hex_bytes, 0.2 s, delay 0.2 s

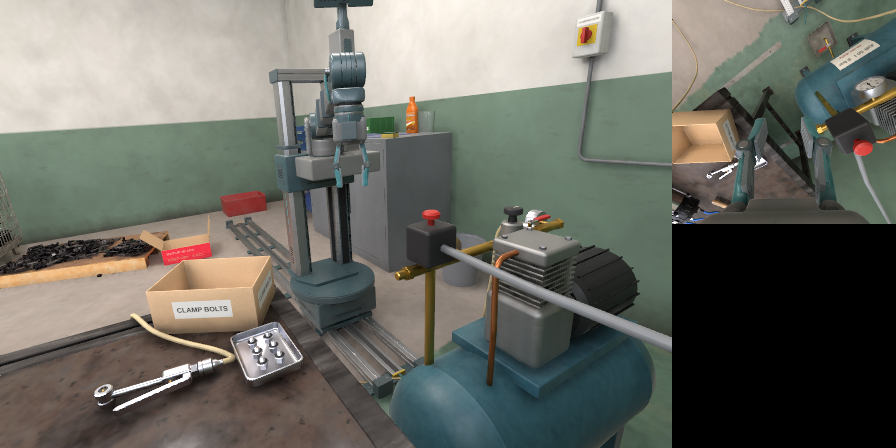R 28 131 769, -1 100 0, 100 1 -6, 44. Base. Camera 366, -2 29 96, 100 7 0

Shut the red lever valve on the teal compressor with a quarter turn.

8DDA508518137FE91F8AE800800800
